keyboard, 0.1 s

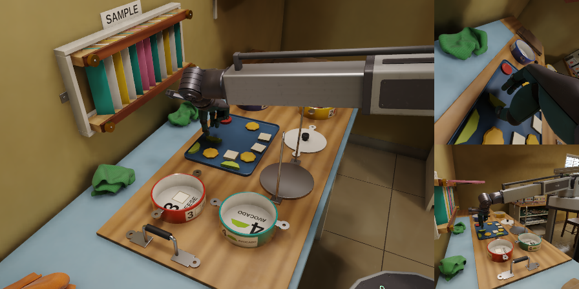R -30 572 893, 0 100 0, 45 0 89, 34, tips 15 23 122, 24 72 123, 7 72 123, -8 31 78, -18 32 70. Base. Camera 640, -1 58 81, 100 2 0

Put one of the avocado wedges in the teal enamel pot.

> d1 f5
